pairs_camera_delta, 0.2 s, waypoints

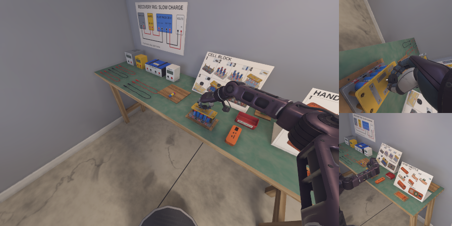R 201 -35 642, 14 46 88, -91 -29 29, 23, tips 13 21 104, 20 56 105, 5 57 105, -8 36 47, -18 35 43. Base. Camera 527, 0 -72 -70

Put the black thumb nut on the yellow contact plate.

position x=+0 y=+2 z=+2 grip=-15 thumb thumb_x=+1 thumb_y=+14 thumb_z=-4 index index_x=-1 index_y=-6 index_z=-2 middle middle_x=+0 middle_y=-7 middle_z=-3 ring ring_x=+0 ring_y=+0 ring_z=+0 little little_x=+0 little_y=+0 little_z=+0 | base forward=+0 left=+0 turn_left=+0.0
